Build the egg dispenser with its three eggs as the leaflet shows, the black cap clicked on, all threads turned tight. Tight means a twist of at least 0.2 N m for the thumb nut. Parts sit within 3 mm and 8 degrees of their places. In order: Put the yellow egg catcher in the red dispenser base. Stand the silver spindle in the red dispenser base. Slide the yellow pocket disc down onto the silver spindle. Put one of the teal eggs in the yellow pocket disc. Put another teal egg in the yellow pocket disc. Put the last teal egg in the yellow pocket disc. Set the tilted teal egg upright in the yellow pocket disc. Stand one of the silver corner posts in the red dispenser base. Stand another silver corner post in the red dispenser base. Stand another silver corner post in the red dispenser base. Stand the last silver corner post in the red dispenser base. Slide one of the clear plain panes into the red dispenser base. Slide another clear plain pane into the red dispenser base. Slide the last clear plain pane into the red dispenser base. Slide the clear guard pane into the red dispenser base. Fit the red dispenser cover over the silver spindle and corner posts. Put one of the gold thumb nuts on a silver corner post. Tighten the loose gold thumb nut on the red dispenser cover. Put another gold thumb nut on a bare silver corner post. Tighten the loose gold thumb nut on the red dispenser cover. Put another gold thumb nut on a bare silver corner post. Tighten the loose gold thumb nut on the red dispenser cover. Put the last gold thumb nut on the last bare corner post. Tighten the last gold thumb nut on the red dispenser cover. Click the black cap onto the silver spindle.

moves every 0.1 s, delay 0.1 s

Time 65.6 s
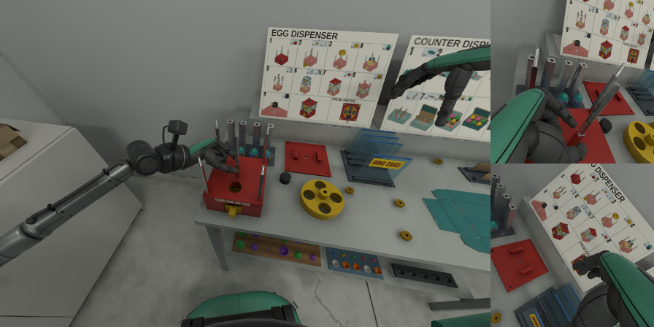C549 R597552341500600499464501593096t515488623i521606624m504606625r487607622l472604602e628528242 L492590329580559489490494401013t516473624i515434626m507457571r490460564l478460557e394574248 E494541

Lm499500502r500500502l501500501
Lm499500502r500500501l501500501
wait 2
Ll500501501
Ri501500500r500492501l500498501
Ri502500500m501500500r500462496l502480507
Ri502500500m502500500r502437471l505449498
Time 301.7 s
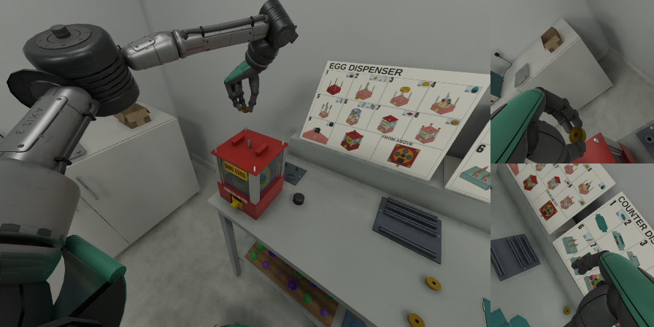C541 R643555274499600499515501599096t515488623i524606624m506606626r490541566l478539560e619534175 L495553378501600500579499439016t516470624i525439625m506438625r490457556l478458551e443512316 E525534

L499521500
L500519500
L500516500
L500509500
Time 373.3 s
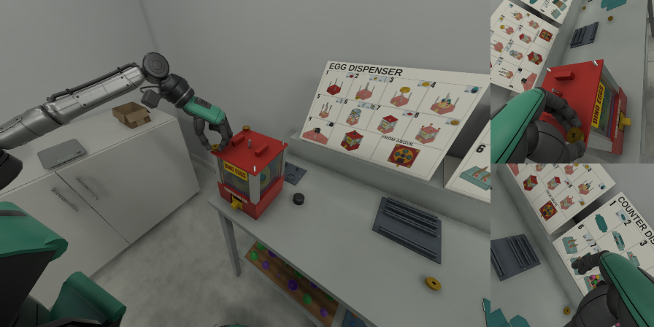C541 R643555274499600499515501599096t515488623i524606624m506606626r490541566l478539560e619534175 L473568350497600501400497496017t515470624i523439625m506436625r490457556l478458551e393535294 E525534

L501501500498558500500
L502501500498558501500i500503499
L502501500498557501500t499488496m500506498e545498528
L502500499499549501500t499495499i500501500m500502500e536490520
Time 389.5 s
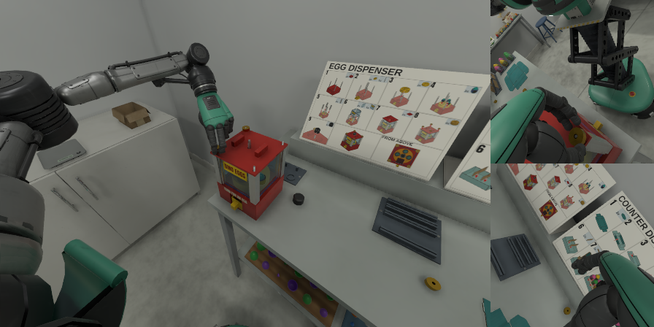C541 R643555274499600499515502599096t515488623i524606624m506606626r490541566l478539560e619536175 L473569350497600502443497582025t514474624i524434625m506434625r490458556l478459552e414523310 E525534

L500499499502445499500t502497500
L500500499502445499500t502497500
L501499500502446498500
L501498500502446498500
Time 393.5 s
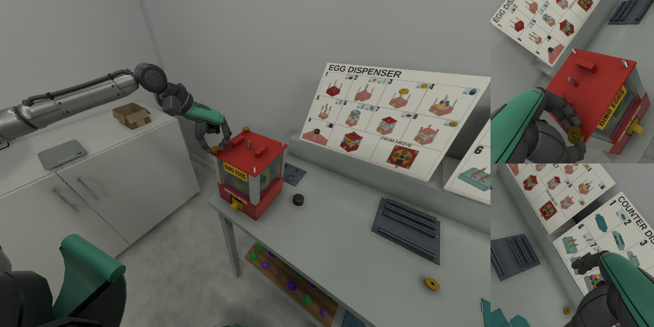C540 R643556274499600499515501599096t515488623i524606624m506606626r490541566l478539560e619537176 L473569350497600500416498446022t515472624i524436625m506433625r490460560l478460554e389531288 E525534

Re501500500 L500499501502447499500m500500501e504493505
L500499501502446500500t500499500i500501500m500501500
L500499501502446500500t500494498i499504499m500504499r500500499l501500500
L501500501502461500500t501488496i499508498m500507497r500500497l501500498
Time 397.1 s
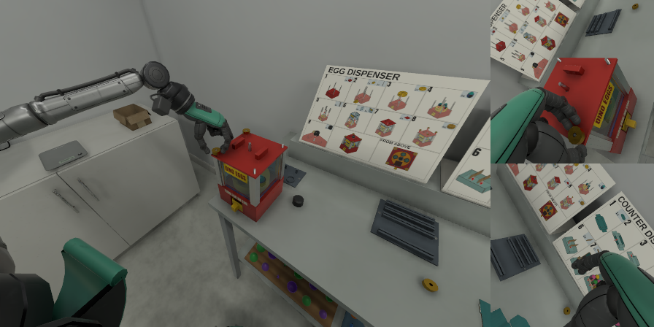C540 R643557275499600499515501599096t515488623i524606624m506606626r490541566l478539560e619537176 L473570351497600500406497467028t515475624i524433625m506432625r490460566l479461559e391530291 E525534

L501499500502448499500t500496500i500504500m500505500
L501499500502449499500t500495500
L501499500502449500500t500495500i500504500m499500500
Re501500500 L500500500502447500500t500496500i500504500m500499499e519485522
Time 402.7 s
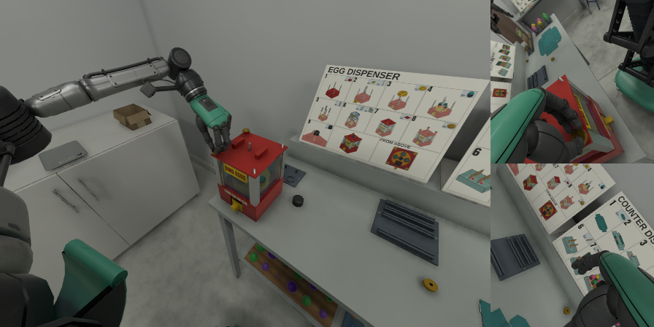C540 R643557275499600499515501599096t515488623i524606624m506606626r490541566l478539560e619538176 L474569351499600502426498567011t516466623i524441624m506439625r490459560l479460555e405525304 E525534

L499503499498555502500t500499500i500499501m500501500r500500501l500500501
L499503499498552502500t500504501i500495501m500497500r500500502l500500502e537497517
L500503499498520501500t499507501i500492501m500494501r500501505l500501504
L500503499499478501500t499508501i500493500m500493501r500501505l500501504
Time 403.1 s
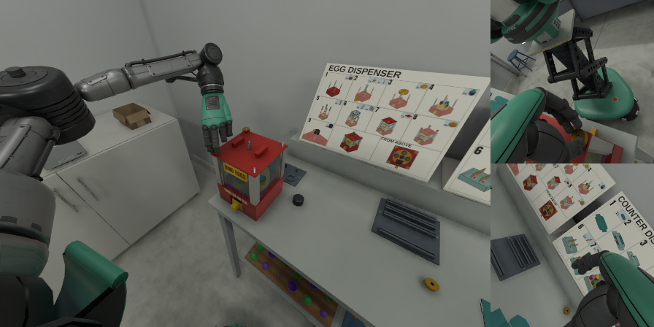C540 R643556274499600499515501599096t515488623i524606624m506606626r490541566l478539560e619537176 L473568350499600502489498599014t516467623i524438625m506438625r490459562l479460556e420522313 E525534

L499503500500453500500t498509501r500501503e468503486
L498503500501446500500t499509501i500498500r500500501
L498503500501445500500t501509502
L500501500501445499500
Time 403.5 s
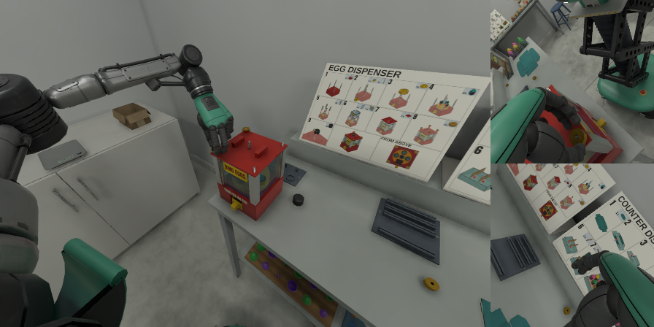C540 R643556274499600499515501599096t515488623i524606624m506606626r490541566l478539560e619537176 L473569350497600502431497572028t514475624i524433625m506432626r490460566l478461559e411523308 E525534

L501499499501445498500t501499500e462508469
L501498499501446498500t500497500
L500498499501446499500
L500500499501446499500t500498500
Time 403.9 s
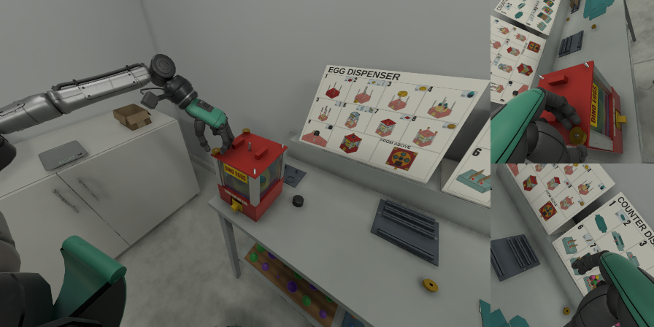C540 R643557275499600499515501599096t515488623i524606624m506606626r490541566l478539560e619538176 L474570351497600501400497502028t515475625i524432625m506432626r490460566l478461559e395528296 E525534

L501499500502446499500
L502499500502447499500t500498500m500502500
L502499500502448499500t500494500i500504500m500506500
L501499499502448499500
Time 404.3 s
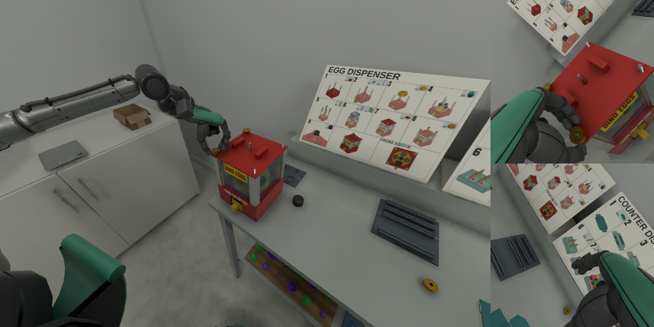C540 R643557275499600499515502599096t515488623i524606624m506606626r490541566l478539560e619538176 L474570351497600501421498438027t515474625i524432625m506432626r490460566l478461559e388531287 E525534

L500499500502447499500t500495499i500504500m500502499
Re501500500 L500500500502447500500t500498499i499500500m500503499e520483523
L500500500502459500500t501493498i499502499m500506498r500500499l500500499
L500499501501480501500t502488496i499505498m499508497r500500497l501500497
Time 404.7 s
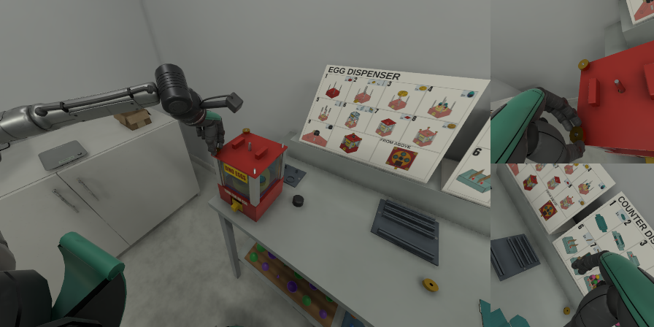C540 R643557275499600499515501599096t515488623i524606624m506606626r490541566l478539560e619538176 L474570351499600501493501400020t514470624i523435625m507435626r490460566l478461559e392528292 E525534

Lt502489497i500504499m499506498
Lt502494499i500501500m500503499r500500497l501499497
Lt500498500r500500497
L500502499499513500500t500497499m500504498r500499498l500499498
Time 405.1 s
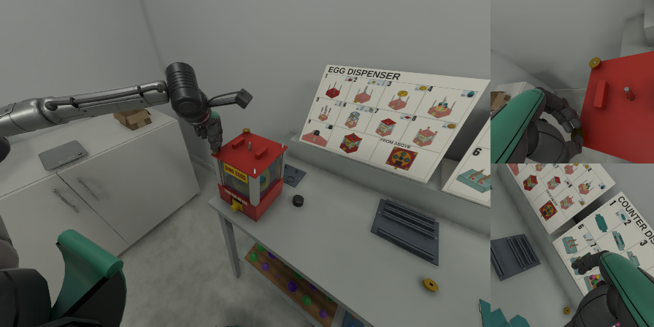C540 R643557275499600499515501599096t515488623i524606624m506606626r490541566l478539560e619538176 L474569351498600501502501400010t516463623i523439624m506437625r490460562l479460556e395526295 E525534

L500503499499534501500t500496499i500501500r500499498l500499498
L499503499499549501500t501495498m500505498r500499498
L499502499499552501500t501494498i500502499l500499498
L500502499498552500500t501493498i500502499m500506498r499499498
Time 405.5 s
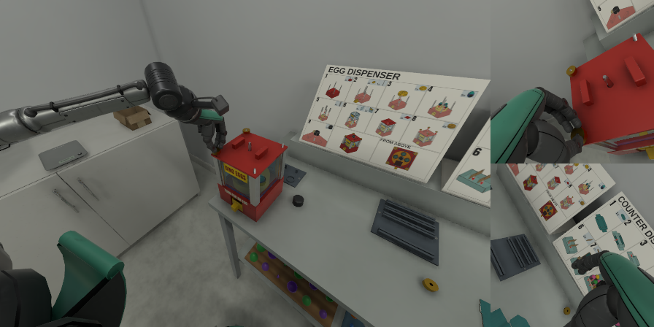C540 R643557275499600499515501599096t515488623i524606624m506606626r490541566l478539560e619538176 L474569351497600501453500411010t516463623i523439625m506437625r490459560l479459554e390530289 E525534

L500503499498552500500t500492498i500503499r499499498l500499498
L500503499498553500500
L500503499498554500500r500499498
Re501500500 L500503499498554500500e520488524
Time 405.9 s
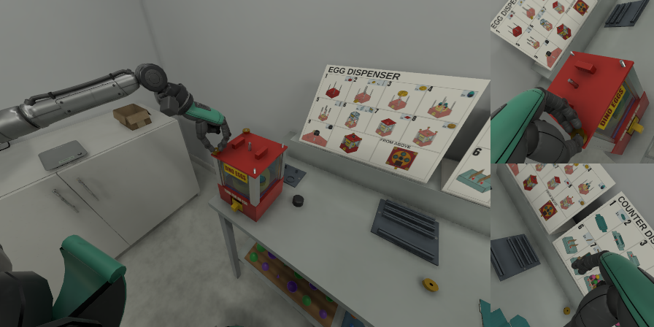C540 R643557275499600499515501599096t515488623i524606624m506606626r490541566l478539560e619538176 L474569351497600501405498468009t515463623i523440624m506437625r490458557l478458552e389531289 E525534

L500503499498555501500
L500503498498555501500
L500503498498555501500e537491532
L500503498498555501500t500493497i499500500r500499499l500500499
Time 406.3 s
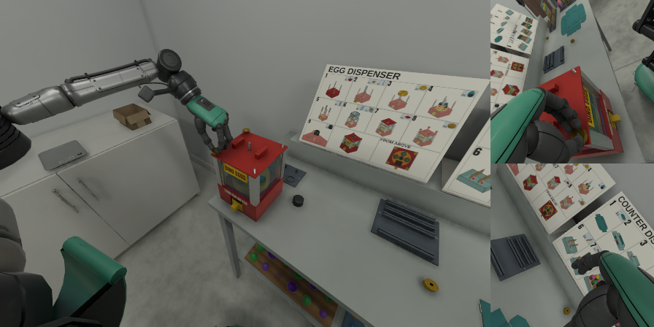C540 R643557275499600499515501599096t515488623i524606624m506606626r490541566l478539560e619538176 L473569351498600502410497544009t516463623i523441624m506437625r490458556l478458552e399526300 E525534

L500503498498555501500e542492527
L500503498497555501500t498494497i500499500m500504498r500499500l501500500
L501503499498556502500t497499500i501496501m500501500r500500503l501501503
L502503500498536501500t495506501i501493502m500496501r500504505l501503507
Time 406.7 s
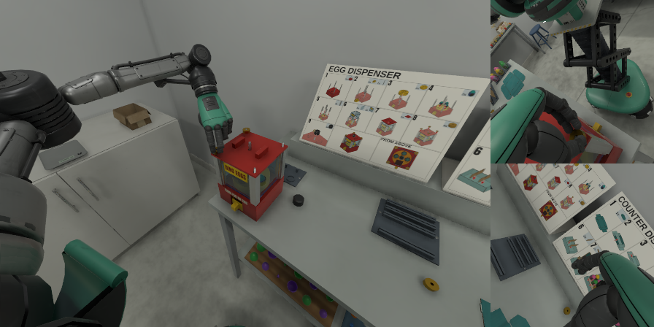C540 R643556275499600499515501599096t515488623i524606624m506606626r490541566l478539560e619537176 L473569351499600502468498595010t521465623i523440624m506439624r490457556l478458551e416523311 E525534

L503502500499494501500t494509501i501493501m501493501r500503508l500502505e499498499
L502502499500461500500t493510501i500495501m501494501
L500502499501448500500t492510501i500498500r500500504l500500502
L499502500501446499500t493509501r500500502e458506477
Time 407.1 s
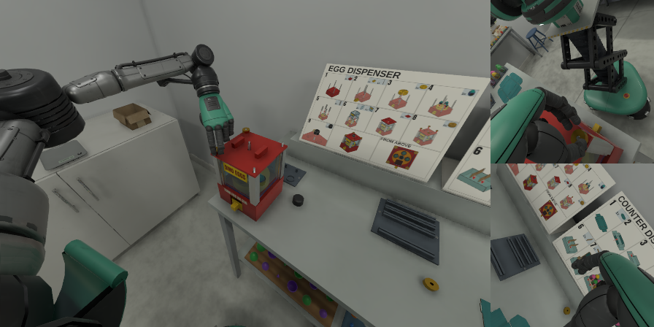C540 R643556275499600499515501599096t515488623i524606624m506606626r490541566l478539560e619537176 L473569350498600502453497588023t517471624i524433625m507433625r490460564l478460557e417523311 E525534

L500501501501445498500l500500502
L501499500501445498500t501500500
L500499499501446499500t502497500
L500499499502446499500t503497500l501500501
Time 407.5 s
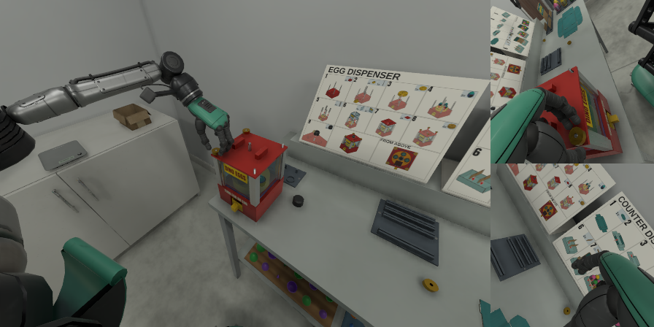C540 R643557275499600499515502599096t515488623i524606624m506606626r490541566l478539560e619538176 L474570351497600501408497538030t512478624i524433625m507432625r490460566l478461559e400526300 E525534

L501499500502445499500
L501499500502446498500t501499500
L501499500502447498500
L501499499502448499500t500495500i500504500m500504500
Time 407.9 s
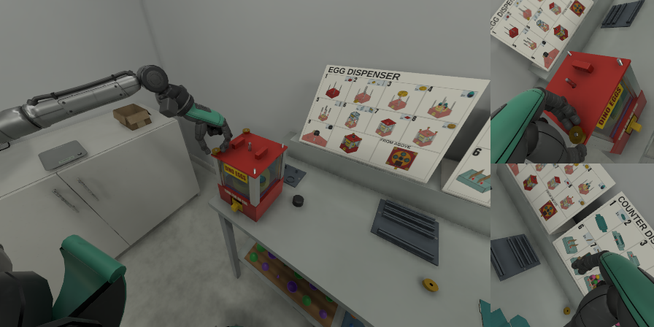C540 R643557275499600499515501599096t515488623i524606624m506606626r490541566l478539560e619538176 L473570351497600501412498453027t515475624i524433625m507432625r490460566l479461560e389531289 E525534

L501498500502448499500m500505500
L501499500502448499500t500495500i500505500m499500500
Re501500500 L501500500502447500500t500499500i500501500m499501499e517484521
L500500501502459500500t501495498i499502499m499504498r500499499l500500499
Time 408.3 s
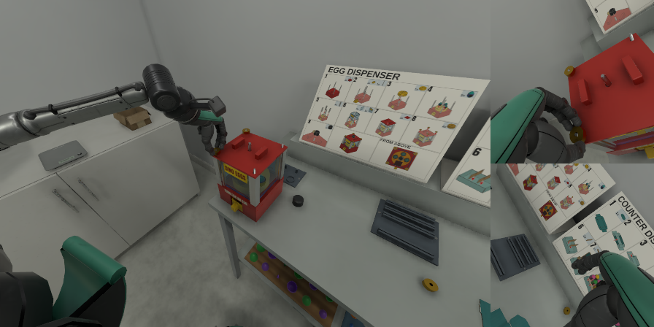C540 R643557275499600499515501599096t515488623i524606624m506606626r490541566l478539560e619538176 L474570351498600501460500409020t515470624i524436625m507434626r490460566l479461560e389531289 E525534

L499499501501498501500t501490497i499504499m500507498r500500497l500500497
L500500499499535501500i499504499
L499500499498550501500t500496499i500501500m500501500r500500497
L499502499498552501500t500498500i500501500m500502500r500499497l500500498
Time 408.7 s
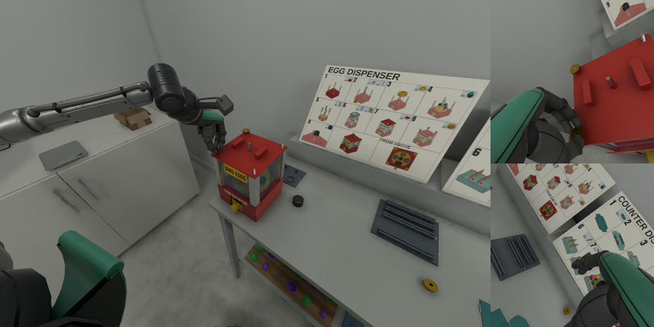C540 R643557275499600499515501599096t515488623i524606624m506606626r490541566l478539560e619538176 L474570351498600501460500408011t516464622i523439625m506437624r490460563l479460557e390529290 E525534

L500502499499552500500i500501499m500503499
L500502499499552500500t499498500i500503499m500504499l500499498
L499503500498553500500r500499498l500499498
Re501500500 L499503500498554500500t498496499m500504499e518489521
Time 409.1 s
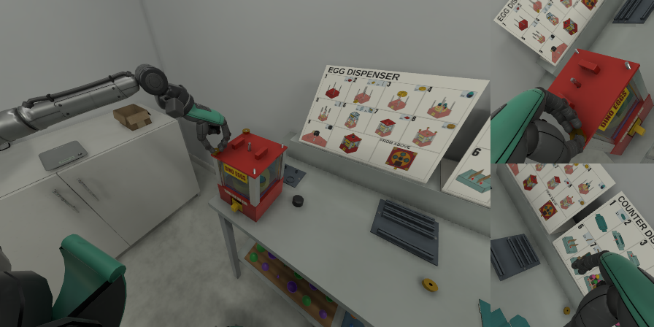C540 R643557275499600499515501599096t515488623i524606624m506606626r490541566l478539560e619538176 L474570351497600501408498460010t518464623i523440624m506437625r490459560l479460555e389531288 E525534

L499503500498555500500t498495498i500502500m500505499r499499498l500499498
L499503501498555500500t497493498r499499498
L500503500498555501500t498492497i500502499m501506498l500499498
Re501500500 L500503499498555501500e540489531
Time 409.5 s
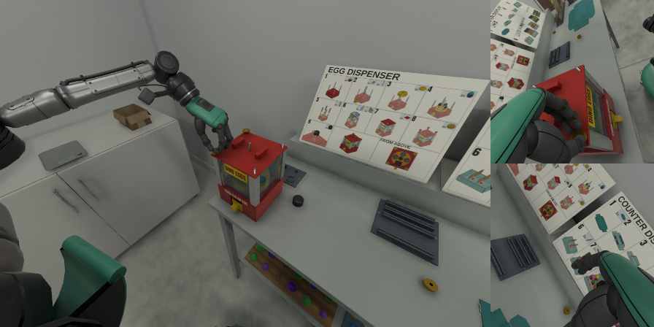C540 R643557275499600499515501599096t515488623i524606624m506606626r490541566l478539560e619538176 L473569351498600502404498527010t519464623i523441624m505438625r490458558l478459553e398527298 E525534

L500503499498555501500r500499498
L500503500498555501500t495492497r500499499
L501503501498556501500t494497499i500497501m500502499r500500501l501501501e542496521
L502502501498552501500t492505501i500493502m500497501r500502504l501502505
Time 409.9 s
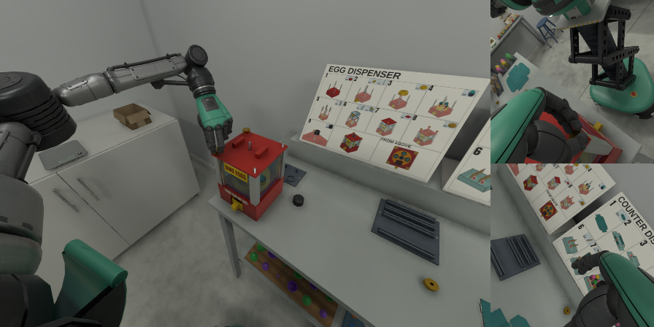C540 R643556275499600499515501599096t515488623i524606624m506606626r490541566l478539560e619537176 L473569350499600502461498592006t524462622i523443623m506440623r490457556l478458551e414523310 E525534

L503502501499533501500t491512502i500490502m500493502r500501506l501502507
L504501501499513501500t490514503m500492502r500501504
Lt488515503m500496501l500501504
Lt490510501r500500502l500500502
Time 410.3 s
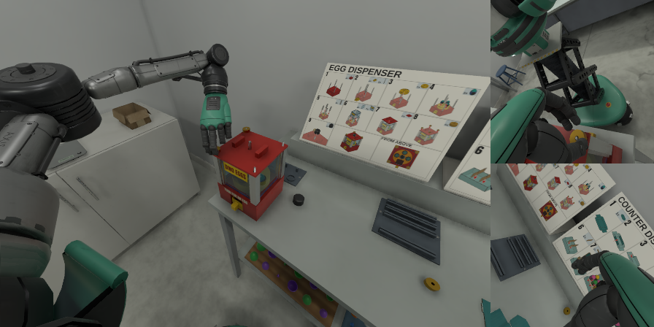C541 R643556274499600499515501599096t515488623i524606624m506606626r490541566l478539560e619537176 L473569350498600501499499600024t518472624i523433625m506433625r490459562l479461558e423522314 E525534

L500501500500497500500t494507500i501498500m500499500r500500502l500500501
L500500500501478500500t500501500m500498500r500500502e487500495
L500500499502458500500t503498500i500498500r500500502
L499499499502448499500t504497500e461502482
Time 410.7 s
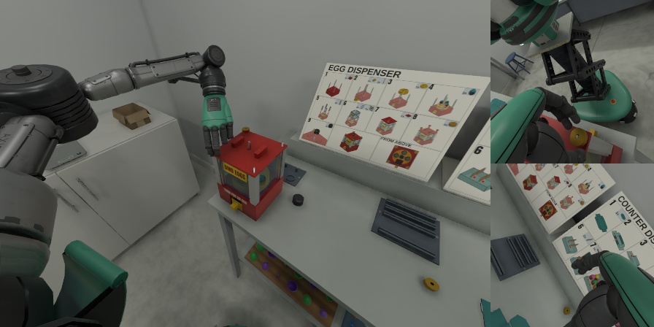C540 R643556274499600499515501599096t515488623i524606624m506606626r490541566l478539560e619537176 L473569350497600501478498598033t512479625i524431625m506431625r490459565l478461560e422522313 E525534

L499499499501445498500r500501501
L500499500501444498500
L500500500502444499500
L501499500502445499500
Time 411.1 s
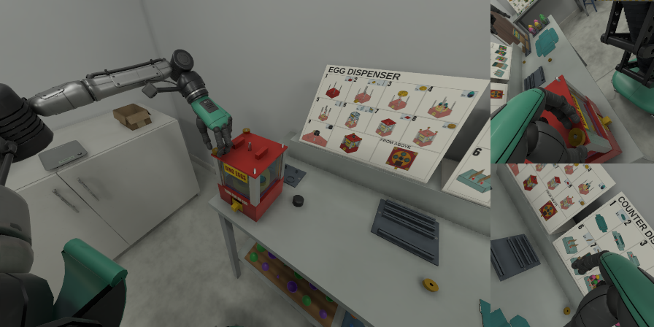C540 R643557275499600499515501599096t515488623i524606624m506606626r490541566l478539560e619537176 L473570351497600501415497553032t515477625i523430625m506430626r490460566l478461560e406525305 E525534

L501498500502445498500
L500498500502445498500
L500498500502449498500
L501498500502467498500
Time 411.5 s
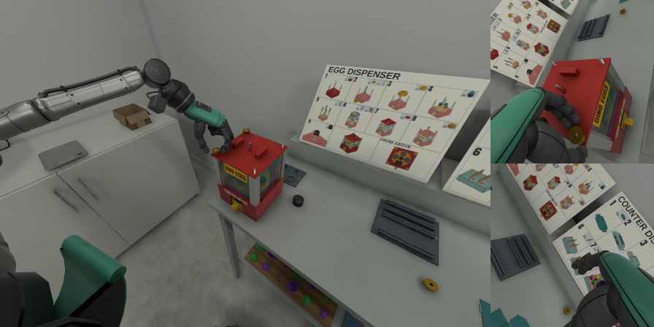C540 R643557275499600499515501599096t515488623i524606624m506606626r490541566l478539560e619537176 L473570351497600500403497476031t515477625i523430625m506430626r490460566l478461560e392529292 E525534

hold
hold
hold
hold
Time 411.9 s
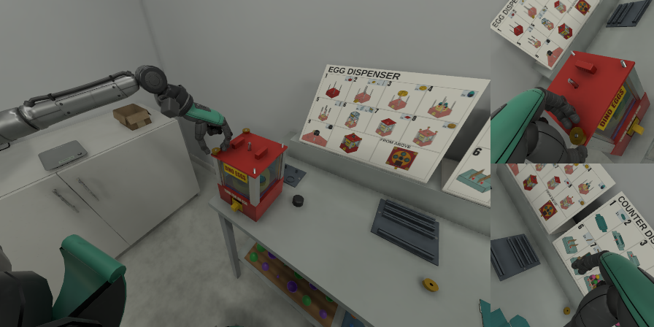C540 R643557275499600499515501599096t515488623i524606624m506606626r490541566l478539560e619537176 L474570351498600501410499457031t515477625i523430625m506430626r490460566l478461560e389531288 E525534

hold
L499501500499500499500
L499502500499500497500t500496500i500502500m500503500
Lt500494500i500505500m500505500
Lt500494500m500505500
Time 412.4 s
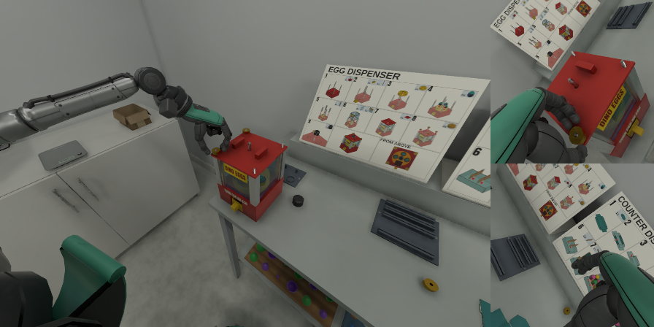C540 R643557275499600499515501599096t515488623i524606624m506606626r490541566l478539560e619537176 L473570351501600501409501457028t515475625i523431625m506432626r490460566l478461560e388531288 E525534

L500500500t500495500i500505500m500506500
Lt500498500i500505500m500501500
Lt500500499i500505500
Lt500497499i500501500m500503499
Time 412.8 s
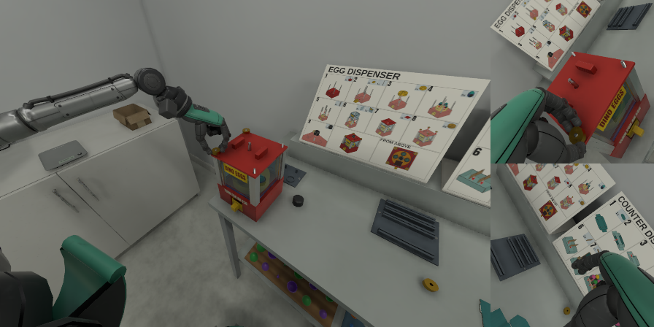C540 R643557275499600499515501599096t515488623i524606624m506606626r490541566l478539560e619537176 L474570351501600501409501458021t515471625i524436626m506435626r490460566l478461560e388532287 E525534

Lt501484496i499505498m500509497r500500499l501500499
Lt502474492i498510496m499513495r500500497l501500497
Lt503474491i498511496m499513495
Lm499513494r500500497l501500497
Lt503475490i499512496m500514494r500500497l501500498
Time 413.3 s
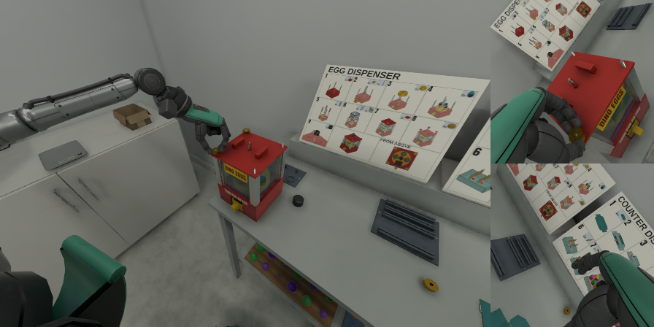C540 R643557275499600499515501599096t515488623i524606624m506606626r490541566l478539560e619537176 L474570351501600501409501458017t515469624i523438625m505436626r490460563l479461557e388532287 E525534

Lt503474490l500500498
Li498512496r500500497l500500498
Lt503471488i497514495m500516493l500500498
L500500500500501500500t504468486i497516494m499518492r500499497l500499498
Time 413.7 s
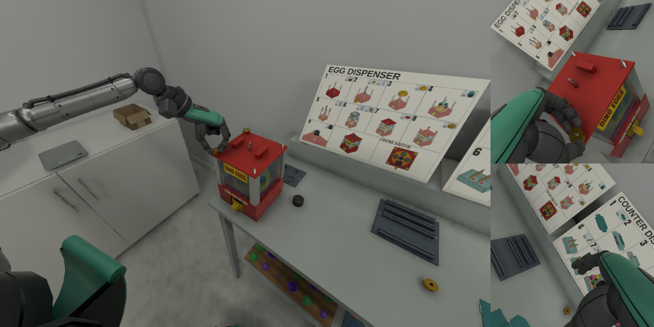C540 R643557275499600499515501599096t515488623i524606624m506606626r490541566l478539560e619537176 L474570351501600501409501458016t515469624i524438625m506437626r490460560l479461554e388532287 E525534

L500501500499510500500l500499498
L500504499499519500500r500499498
L500504499500524500500t504473487r500499499l500499499
L500504499500526501500
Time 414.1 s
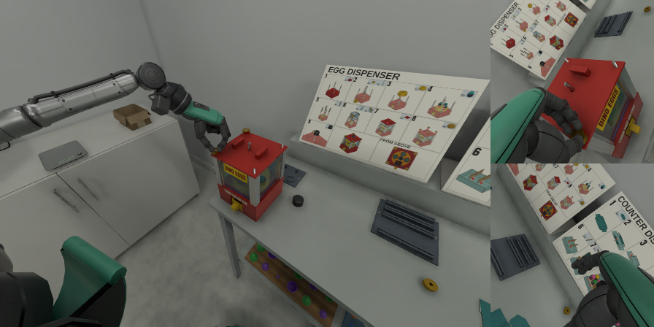C540 R643557275499600499515501599096t515488623i524606624m506606626r490541566l478539560e619537176 L474569351501600500403501474007t516463623i523442624m504439625r490459557l478460552e390531289 E525534

L500504499500526501500
L500504498499526500500r500499499l500499499
L500504498499526500500
L500504498500525500500
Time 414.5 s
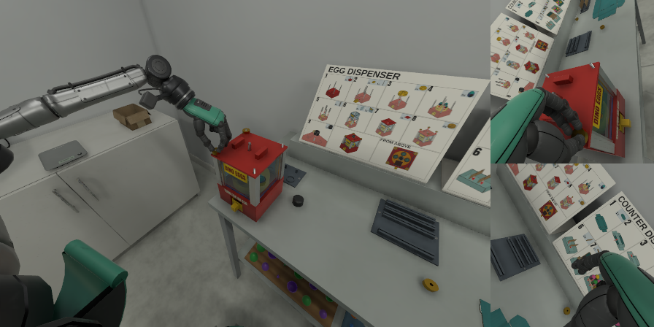C540 R643557275499600499515501599096t515488623i524606624m506606626r490541566l478539560e619537176 L474569351501600500401501510007t519463623i523442624m504440625r490458556l478458551e394529294 E525534

L500504497500516500500
hold
hold
L500505497499512501500e508495508
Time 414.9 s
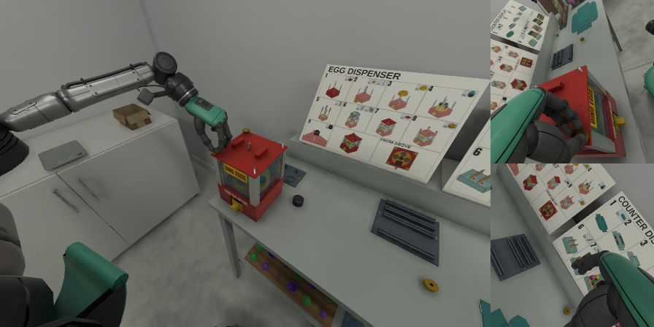C540 R643557275499600499515502599096t515488623i524606624m506606626r490541566l478539560e619537176 L474569351501600501404501527007t520463623i523442624m504441625r490458556l478458551e397529298 E525534

L500505497499521501500
L500505497500517500500
hold
hold
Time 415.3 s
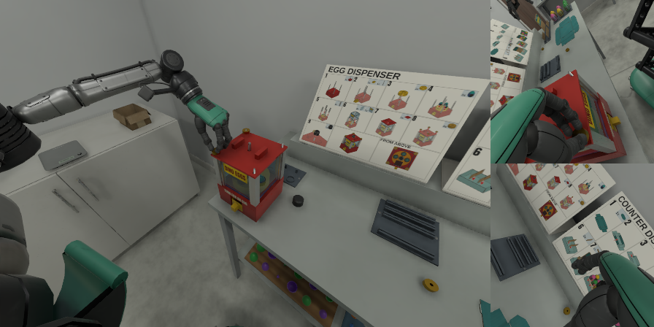C540 R643557275499600499515502599096t515488623i524606624m506606626r490541566l478539560e619537176 L474569351501600501411501545007t522464623i523442624m504442625r490458556l478458551e401527301 E525534

hold
Lt498473488r499499500
Lt496481492i499506497m502507495r500500501l500501501
Lt494499499i500496500m502497499r500501506l501502505
Lt493511501i500489501m502489500l501503506
Lt492514502i500488502m502489501r500501504l501502506
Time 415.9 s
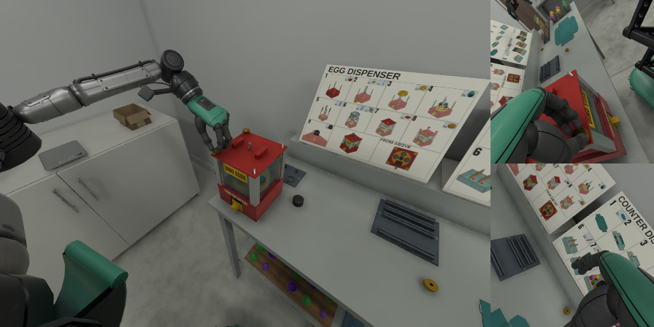C540 R643557275499600499515502599096t515488623i524606624m506606626r490541566l478539560e619537176 L474569351501600501411500545007t522463623i523442624m504441625r490458557l478459551e401527301 E525534

L500504499t494515502r500502504
Lt494515502i500497501
Lt494515502r500500502l500500502
Lt494516502r500499502
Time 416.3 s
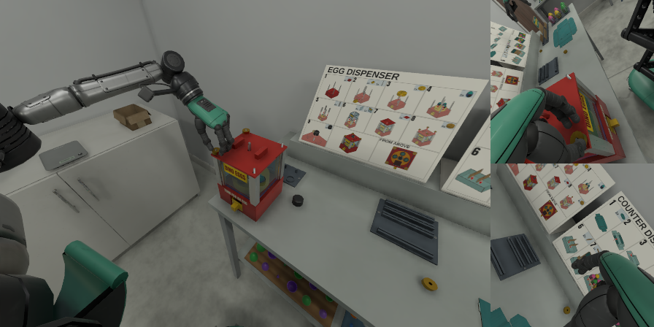C540 R643557275499600499515501599096t515488623i524606624m506606626r490541566l478539560e619537176 L474569350501600500411501546025t517469623i523430626m506430625r490461564l479461558e401527302 E525534

Lt494516502
Lt501500500
Lt503493500
Lt503492499
